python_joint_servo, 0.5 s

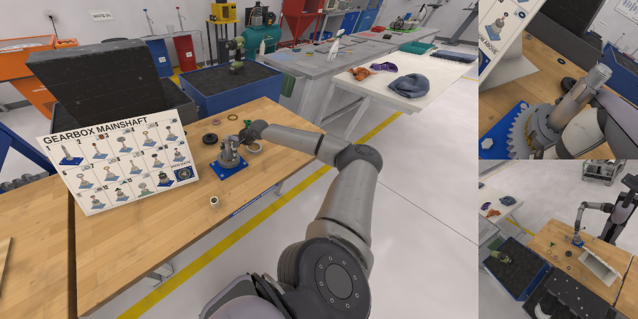R joints 101 78 71 98 -83 -38 22, 539 -285 83, 2 35 -94, 100 1 3, 72, tips 12 -3 104, 20 82 106, 5 82 105, -8 34 55. Torso joints 770. Base. Head -35 48. Camera 115 -48 581, 55 -38 -74, -58 -82 0
arm.servo_j([1.756, 1.355, 1.230, 1.703, -1.455, -0.663, 0.391])
arm.gripper.move(0.072)
arm.move_thumb(0.012, -0.003, 0.104)
arm.move_index(0.020, 0.082, 0.106)
arm.move_middle(0.005, 0.082, 0.105)
arm.move_ring(-0.008, 0.034, 0.055)
torso.move(0.770)
base.move(0.000, 0.000, 0.000)
head.move(-0.613, 0.837)

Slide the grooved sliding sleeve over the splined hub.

arm.servo_j([1.833, 1.379, 1.273, 1.647, -1.364, -0.790, 0.294])
arm.gripper.move(0.073)
arm.move_thumb(0.012, -0.004, 0.104)
head.move(-0.610, 0.836)
